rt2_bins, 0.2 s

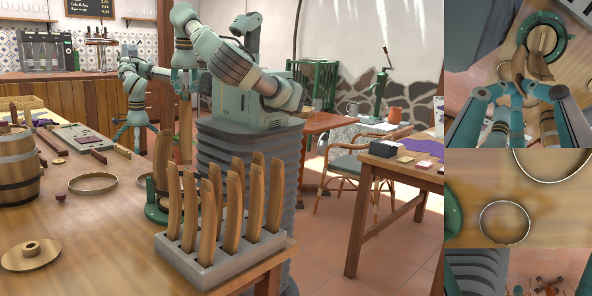R 391 -231 150, -1 0 -100, -50 -87 0, 142, tips 0 -108 127, 96 55 129, -95 55 129. L 334 4 379, -6 -9 -99, 49 86 -11, 4, tips 0 14 147, 6 -6 144, -4 -5 144. Base. Camera 966 925 545, -63 -72 -30, -76 65 3

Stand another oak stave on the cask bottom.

0 128 128 128 128 128 128 0 128 128 128 128 128 128 128 128 128 134 120 127 128 126 128 233 128 128 128 128 128 128 128 128 128 128 128 128
